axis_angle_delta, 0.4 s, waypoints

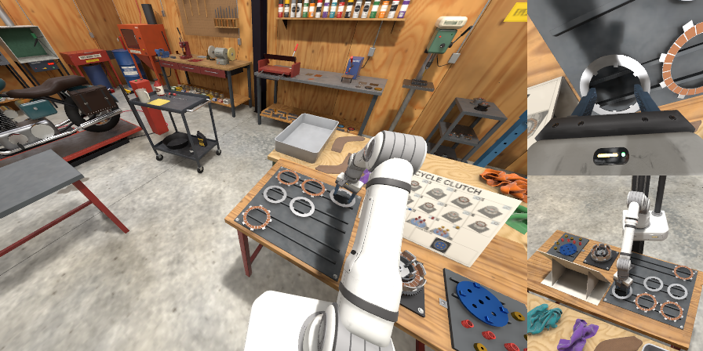R 666 -140 890, 0 -1 -100, 60 80 -1, 69. Base. Camera 6 164 1584, 73 12 -68, 17 -99 0

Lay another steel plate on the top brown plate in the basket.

position: -7.4 1.9 5.6; rotation: -0.02 0.08 1.00 4.5; gripper: 7.3
base: 0.0 0.0 0.0
